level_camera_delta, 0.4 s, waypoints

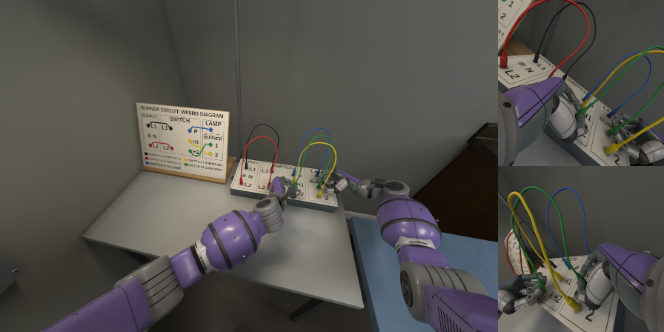R 261 504 421, -89 45 -1, -2 -1 100, 0, tips 17 35 106, 19 56 109, 6 45 62, -10 43 56. L 172 494 404, 83 44 35, 43 -10 -90, 0, tips 18 -35 107, 19 -56 108, 6 -45 62, -10 -43 56. Base. Head -3 44. Camera 569, 0 69 72, 100 0 0

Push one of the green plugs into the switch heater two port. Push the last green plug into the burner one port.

R501501500t501514493i502486492m500500500r500500500 L504492500504499490499t499496498i502507495m500501501r500500500 B500500500 E500500
